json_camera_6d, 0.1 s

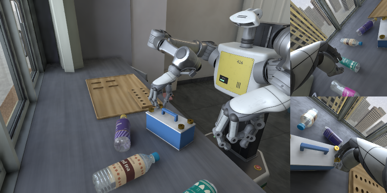R 71 36 876, 0 90 43, -97 11 -23, 15, tips 16 35 134, 26 66 135, 6 67 135, -11 46 60. L 208 104 450, 0 90 44, 100 1 -2, 24, tips 15 -31 134, 26 -70 135, 7 -71 136, -11 -43 71. Base. Camera 521, 0 -90 -43
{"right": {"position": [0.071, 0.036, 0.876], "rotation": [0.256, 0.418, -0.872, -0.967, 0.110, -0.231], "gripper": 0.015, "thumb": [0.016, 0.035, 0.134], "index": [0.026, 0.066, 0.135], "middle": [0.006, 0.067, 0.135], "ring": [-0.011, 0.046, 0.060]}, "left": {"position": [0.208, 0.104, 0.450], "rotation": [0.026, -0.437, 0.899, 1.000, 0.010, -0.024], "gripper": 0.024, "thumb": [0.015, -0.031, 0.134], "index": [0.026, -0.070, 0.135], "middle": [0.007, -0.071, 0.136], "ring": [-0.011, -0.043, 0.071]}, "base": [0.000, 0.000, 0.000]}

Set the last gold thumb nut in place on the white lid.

{"right": {"position": [0.070, 0.036, 0.877], "rotation": [-0.193, 0.432, -0.881, -0.981, -0.088, 0.172], "gripper": 0.000, "thumb": [0.015, 0.049, 0.130], "index": [0.025, 0.058, 0.133], "middle": [0.007, 0.058, 0.132], "ring": [-0.011, 0.046, 0.060]}, "left": {"position": [0.208, 0.104, 0.450], "rotation": [0.026, -0.437, 0.899, 1.000, 0.010, -0.024], "gripper": 0.023, "thumb": [0.015, -0.031, 0.134], "index": [0.026, -0.070, 0.135], "middle": [0.007, -0.070, 0.136], "ring": [-0.011, -0.043, 0.071]}, "base": [0.000, 0.000, 0.000]}
